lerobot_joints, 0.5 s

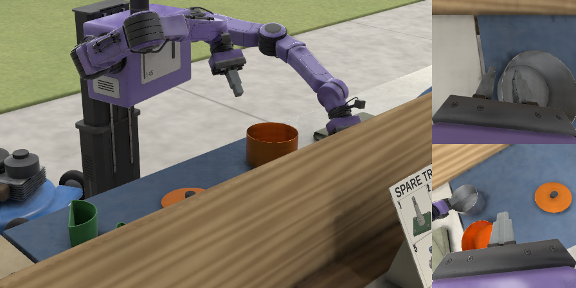R joints 119 17 80 118 31 129 84, 445 -43 255, 62 -33 -71, -53 -85 -7, 0. L joints 87 20 72 52 97 33 -12, 765 93 76, 59 -40 -70, -53 -85 4, 35. Torso joints 719. Base. Camera 1401 -1577 902, -51 76 -41, 83 56 0
{"right_j1.pos": 119.1, "right_j2.pos": 17.0, "right_j3.pos": 79.8, "right_j4.pos": 118.4, "right_j5.pos": 31.4, "right_j6.pos": 128.6, "right_j7.pos": 83.5, "right_grip.pos": 0, "left_j1.pos": 87.3, "left_j2.pos": 19.6, "left_j3.pos": 71.8, "left_j4.pos": 51.6, "left_j5.pos": 96.5, "left_j6.pos": 32.9, "left_j7.pos": -11.9, "left_grip.pos": 37, "t1.pos": 719.4, "forward.pos": 0.0, "left.pos": 0.0, "turn_left.pos": 0.0}

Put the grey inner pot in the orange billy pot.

{"right_j1.pos": 119.1, "right_j2.pos": 17.0, "right_j3.pos": 79.8, "right_j4.pos": 118.4, "right_j5.pos": 31.4, "right_j6.pos": 128.6, "right_j7.pos": 83.5, "right_grip.pos": 0, "left_j1.pos": 87.2, "left_j2.pos": 19.5, "left_j3.pos": 72.0, "left_j4.pos": 51.3, "left_j5.pos": 96.7, "left_j6.pos": 33.0, "left_j7.pos": -12.3, "left_grip.pos": 0, "t1.pos": 719.4, "forward.pos": 0.1, "left.pos": 0.0, "turn_left.pos": 0.0}
